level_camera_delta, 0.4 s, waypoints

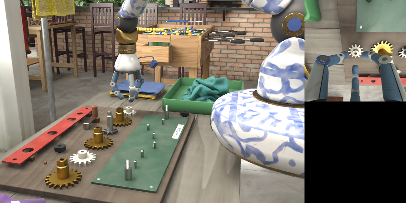R -79 315 1066, 2 100 1, -70 2 -72, 38, tips 0 -28 146, 23 13 146, -23 14 146. Base. Camera 397, 0 30 95, 100 0 0

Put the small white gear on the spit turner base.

R500504500500500500502t500500500i501500500m499501500
